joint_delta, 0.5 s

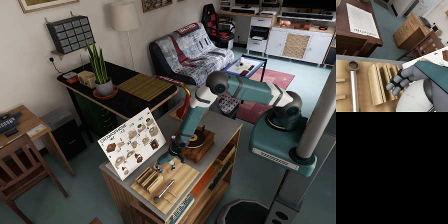R joints -38 61 99 -12 -2, 499 360 142, -5 -7 -100, 77 64 -9, 46, tips 15 16 124, 24 77 125, 7 77 125. Torso joints 925. Base. Camera -8 891 1107, 52 -60 -60, -79 -61 -7

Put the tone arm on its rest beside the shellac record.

R414674271510525505t500498500i500503500m500502500 B500500500
